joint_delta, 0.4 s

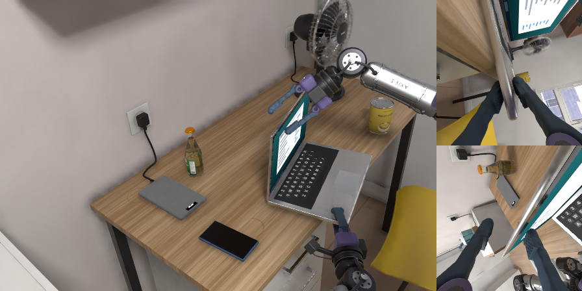R joints 84 65 -64 82 -64 66 76, 603 -355 223, 49 64 -59, -66 -18 -73, 51. L joints 56 -21 -105 68 -43 -48 18, 421 -343 6, 65 -76 3, -3 1 100, 12. Torso joints 12. Camera 80 354 743, 61 -56 -56, -71 -69 -8

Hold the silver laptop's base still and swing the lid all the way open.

R518357492311471511440498 L496501496495509508501488
